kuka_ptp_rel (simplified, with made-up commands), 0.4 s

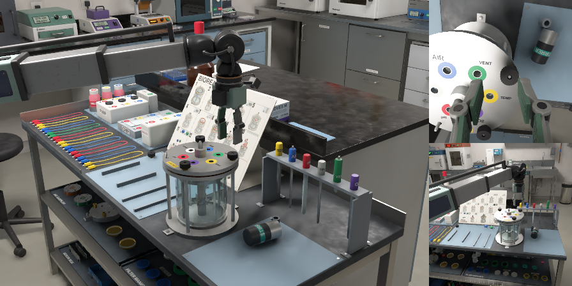R joints 33 97 168 168 0 -96 138, 715 -429 1036, 0 0 -100, 16 -99 0, 40. Torso joints 681. Base. Camera -18 -1361 1501, 55 75 -38, 80 -60 -2

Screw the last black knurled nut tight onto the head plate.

PTP_REL {A1 -5.47, A2 0.28, A3 -15.3, A4 -15.4, A5 0.04, A6 -0.54, A7 -24.22}
